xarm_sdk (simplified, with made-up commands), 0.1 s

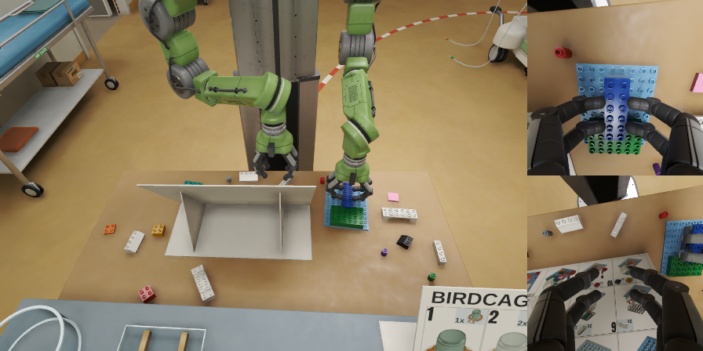R 230 -65 160, 0 0 -100, 35 94 0, 43, tips 19 -30 146, 18 29 146, -18 29 146, -18 -30 146. L 263 145 36, 0 0 -100, 32 95 0, 26, tips 18 22 130, 18 -20 129, -18 -20 130, -18 22 130. Base. Camera 842 -151 802, -68 5 -73, 15 99 -7
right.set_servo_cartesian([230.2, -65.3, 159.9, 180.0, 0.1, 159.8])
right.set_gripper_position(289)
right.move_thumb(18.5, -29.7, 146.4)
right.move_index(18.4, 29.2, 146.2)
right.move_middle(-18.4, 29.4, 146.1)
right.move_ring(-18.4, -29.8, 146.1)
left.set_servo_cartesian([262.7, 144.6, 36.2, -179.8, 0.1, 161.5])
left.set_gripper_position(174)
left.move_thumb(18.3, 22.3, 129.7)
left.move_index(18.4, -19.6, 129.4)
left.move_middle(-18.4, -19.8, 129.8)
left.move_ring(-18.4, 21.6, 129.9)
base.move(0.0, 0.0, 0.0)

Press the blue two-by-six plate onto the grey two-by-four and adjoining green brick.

right.set_servo_cartesian([230.1, -65.2, 159.9, 180.0, 0.0, 159.8])
right.set_gripper_position(288)
right.move_index(18.4, 29.6, 146.1)
right.move_middle(-18.4, 29.4, 146.0)
right.move_ring(-18.4, -29.8, 146.0)
left.set_servo_cartesian([262.3, 145.6, 34.1, -180.2, 0.5, 161.5])
left.set_gripper_position(76)
left.move_thumb(18.3, 18.9, 127.9)
left.move_index(18.4, -12.5, 126.4)
left.move_middle(-18.4, -11.5, 126.4)
left.move_ring(-18.4, 11.8, 125.7)
